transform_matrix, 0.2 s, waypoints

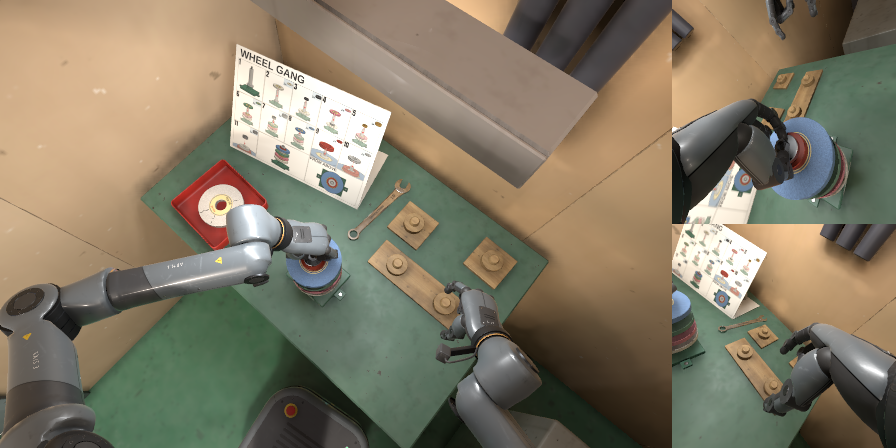R 563 -97 229, -7 23 -97, 96 28 -1, 48, tips 17 2 124, 27 90 125, 6 44 75, -13 40 67. L 524 206 184, 0 2 -100, -66 75 2, 4, tips 16 -31 107, 25 -60 108, 6 -44 67, -13 -40 59. Base. Camera 351 18 1076, 28 20 -94, 53 -85 -2
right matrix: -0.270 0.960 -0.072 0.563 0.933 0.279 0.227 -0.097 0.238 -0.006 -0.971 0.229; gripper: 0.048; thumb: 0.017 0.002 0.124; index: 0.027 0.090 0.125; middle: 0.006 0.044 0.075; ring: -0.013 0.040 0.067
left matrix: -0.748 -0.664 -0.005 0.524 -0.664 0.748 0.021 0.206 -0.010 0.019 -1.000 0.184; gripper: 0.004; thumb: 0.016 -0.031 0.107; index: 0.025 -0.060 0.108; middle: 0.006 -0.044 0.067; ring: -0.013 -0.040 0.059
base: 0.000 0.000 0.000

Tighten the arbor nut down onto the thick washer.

right matrix: -0.266 0.961 -0.076 0.564 0.933 0.277 0.229 -0.097 0.241 -0.010 -0.970 0.228; index: 0.027 0.090 0.124; middle: 0.006 0.044 0.074; ring: -0.014 0.041 0.067
left matrix: -0.965 -0.260 -0.007 0.525 -0.261 0.965 0.018 0.206 0.002 0.019 -1.000 0.184; gripper: 0.000; thumb: 0.018 -0.037 0.105; index: 0.024 -0.053 0.105; middle: 0.006 -0.044 0.064
